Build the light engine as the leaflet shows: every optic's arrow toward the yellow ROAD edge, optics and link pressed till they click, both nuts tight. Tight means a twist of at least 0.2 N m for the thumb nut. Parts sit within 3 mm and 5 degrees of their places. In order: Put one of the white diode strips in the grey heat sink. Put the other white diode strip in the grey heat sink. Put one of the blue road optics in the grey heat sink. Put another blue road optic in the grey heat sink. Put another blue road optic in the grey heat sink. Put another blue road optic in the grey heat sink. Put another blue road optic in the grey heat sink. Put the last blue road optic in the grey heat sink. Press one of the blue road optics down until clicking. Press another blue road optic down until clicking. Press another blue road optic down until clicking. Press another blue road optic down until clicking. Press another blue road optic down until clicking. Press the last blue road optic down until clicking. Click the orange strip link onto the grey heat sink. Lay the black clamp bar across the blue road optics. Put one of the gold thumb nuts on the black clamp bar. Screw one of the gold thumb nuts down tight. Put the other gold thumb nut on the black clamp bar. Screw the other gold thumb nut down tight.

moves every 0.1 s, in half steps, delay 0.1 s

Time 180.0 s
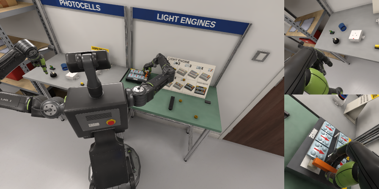C545 R522701520500600501405500532008t514537624i524559624m506560624r490543556l478542551e555644442 L349637434500600500553500415036t515488624i515418625m506457574r490460566l478461559e318619357

R500500496509500499500
R500504496507500499500
R499500497
R502500496503500499500
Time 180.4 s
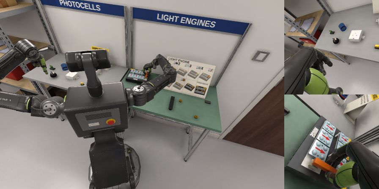C545 R522701520502600506405500532008t514537624i524559624m506560624r490543556l478542551e557644440 L349637434500600500553500415036t515488624i515418625m506457574r490460566l478461559e318619357

R501500498
hold
R499498497
Rt504531485r500501500
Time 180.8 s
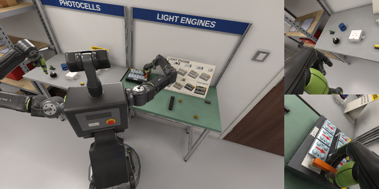C545 R522702520502600507405500532008t514537624i524559624m506560624r490543556l478542551e557644439 L349637434500600500553500415036t515488624i515418625m506457574r490460566l478461559e318619357

hold
hold
hold
R501506498
R501514498
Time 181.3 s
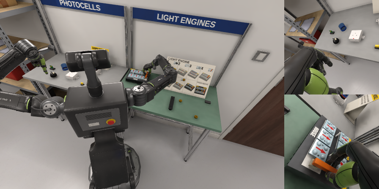C545 R522702520502600507405500532008t513537624i524559624m506561624r490543556l478542551e557644439 L349637434500600500553500415036t515488624i515418625m506457574r490460566l478461559e318619357

R499520497
R501528498
hold
Rt506532484i497486495
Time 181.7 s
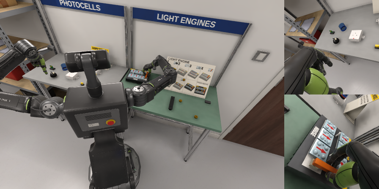C545 R522702520502600508405499532008t513537624i524558624m506560623r490543556l478542551e557645439 L349636434500600500553500415036t515488624i515418625m506457574r490460566l478461559e318619357

hold
hold
R501516498
R501506498
R501498498
